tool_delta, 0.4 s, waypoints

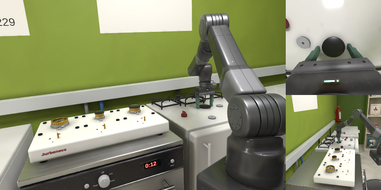R 363 352 1117, 0 100 0, -93 0 -35, 92. Base. Camera 1215, -1 23 97, 100 7 0

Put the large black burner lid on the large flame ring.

R500500499500500500474 B500500500
